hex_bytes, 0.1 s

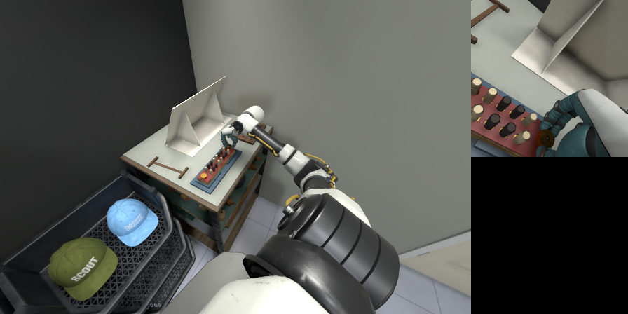R -23 534 594, 0 100 0, -84 0 54, 17, tips 15 32 124, 24 64 125, 6 64 125, -10 40 63, -21 39 57. Base. Head -46 45. Camera 603, 1 72 69, 100 -1 0

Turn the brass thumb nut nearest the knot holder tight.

7FE7F98028017FEA4FFDE8008187F48008008008037F37F38008008008038017F1800800800800800
